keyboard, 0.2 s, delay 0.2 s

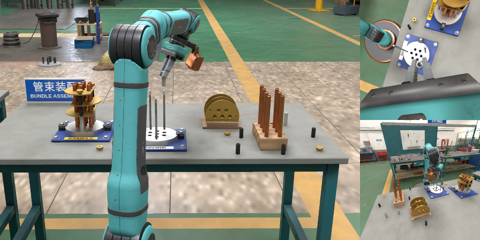R -64 421 1808, -41 88 -23, -50 0 86, 14. Base. Camera 680, 0 32 95, 100 0 0

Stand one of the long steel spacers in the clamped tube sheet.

> x14
